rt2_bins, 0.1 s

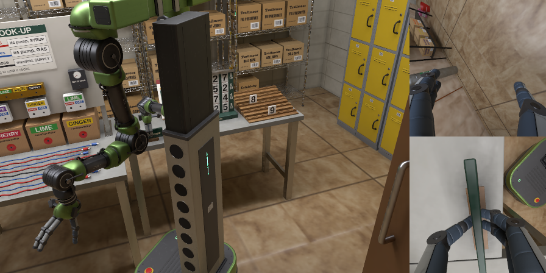R 445 -356 788, 1 0 -100, -73 69 0, 6, tips 0 -12 144, 12 11 146, -12 11 146. L 86 562 919, 1 59 -81, -2 -81 -59, 126, tips 0 75 145, 12 -74 147, -12 -74 147. Base. Camera -788 988 1760, 46 -74 -49, -86 -50 -6

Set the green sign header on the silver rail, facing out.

0 128 128 134 128 128 128 255 128 128 128 128 128 128 128 128 128 128 128 128 128 128 128 0 128 128 128 128 128 128 128 128 128 128 128 128
